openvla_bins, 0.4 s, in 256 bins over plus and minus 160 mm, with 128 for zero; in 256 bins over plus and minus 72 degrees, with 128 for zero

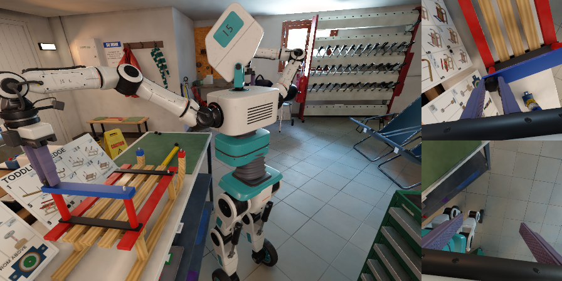R 232 -322 1300, 4 92 40, 80 -27 53, 128. L -456 110 544, 4 92 40, 93 11 -36, 29. Base. Camera 602, -4 -92 -40

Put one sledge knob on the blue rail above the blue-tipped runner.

128 128 128 128 128 128 255 128 128 128 128 129 128 77 128 128 128
